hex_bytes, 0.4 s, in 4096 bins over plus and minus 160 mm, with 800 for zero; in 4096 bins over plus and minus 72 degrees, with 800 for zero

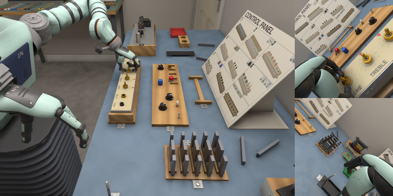R -163 262 244, -1 100 0, 100 1 -1, 81, tips 13 -10 103, 18 89 104, 3 90 105. L -82 418 767, 1 100 -1, -100 1 4, 12, tips 14 -22 91, 14 -57 92, 5 -37 63. Base. Camera 457, -1 59 81, 100 1 0

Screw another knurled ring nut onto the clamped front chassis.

80B8007FD8008008000008008008008008008008008008007FD8028037FC8037F7E698087D480380D831801800800800800800800
